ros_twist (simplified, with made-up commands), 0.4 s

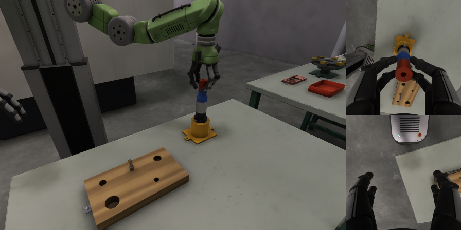R 381 -80 239, 0 0 -100, 0 100 0, 126, tips 18 -74 147, 18 74 147, -18 74 147, -18 -74 147. L 330 578 231, -1 0 -100, 89 46 0, 25, tips 19 20 147, 18 -21 146, -18 -21 146, -18 20 147. Base. Camera 932 268 497, -82 26 -51, 30 95 -1

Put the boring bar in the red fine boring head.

right_twist: {linear: {x: 0.000, y: 0.000, z: 0.000}, angular: {x: 0.00, y: 0.00, z: 0.00}}
right_gripper: {position: 0.126}
right_thumb: {thumb_x: 0.000, thumb_y: 0.000, thumb_z: 0.000}
right_index: {index_x: 0.000, index_y: 0.000, index_z: 0.000}
right_middle: {middle_x: 0.000, middle_y: 0.000, middle_z: 0.000}
right_ring: {ring_x: 0.000, ring_y: 0.000, ring_z: 0.000}
left_twist: {linear: {x: 0.001, y: 0.000, z: 0.022}, angular: {x: 0.00, y: 0.00, z: 0.00}}
left_gripper: {position: 0.021}
left_thumb: {thumb_x: 0.000, thumb_y: -0.007, thumb_z: -0.003}
left_index: {index_x: 0.000, index_y: 0.008, index_z: -0.003}
left_middle: {middle_x: 0.000, middle_y: 0.007, middle_z: -0.002}
left_ring: {ring_x: 0.000, ring_y: -0.010, ring_z: -0.002}
cmd_vel: {linear: {x: 0.000, y: 0.000}, angular: {z: 0.000}}
